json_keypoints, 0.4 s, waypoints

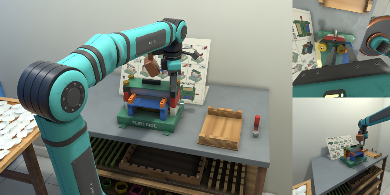R 486 -278 180, 1 0 -100, -100 -1 -1, 32. Base. Camera -545 -185 737, 86 1 -50, -2 -100 -5
{"arm": {"points": [485.4, -278.3, 299.8, 512.5, -278.2, 180.0, 460.1, -278.7, 179.6]}, "base": [0.0, 0.0, 0.000]}

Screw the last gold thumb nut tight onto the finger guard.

{"arm": {"points": [485.6, -278.8, 298.9, 500.3, -269.1, 179.0, 472.4, -287.5, 178.7]}}
